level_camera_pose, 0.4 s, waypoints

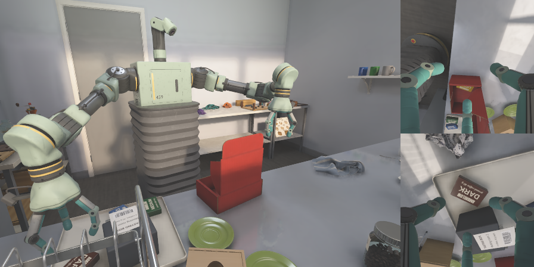R -310 346 378, 11 99 -3, 35 -1 94, 80, tips 0 -48 147, 42 24 146, -42 24 146. L 322 235 823, -8 100 -3, 90 6 -43, 85, tips 0 50 147, 44 -25 146, -43 -25 147. Base. Camera 1238, -1 27 96, 100 2 0
R423586345511599497535499594080t500500500i500500500m500500500 L580559456492600497590506457085t500500500i500500500m500500500 B500500500

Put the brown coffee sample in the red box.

R421588342511599496532500595080 Li501500500
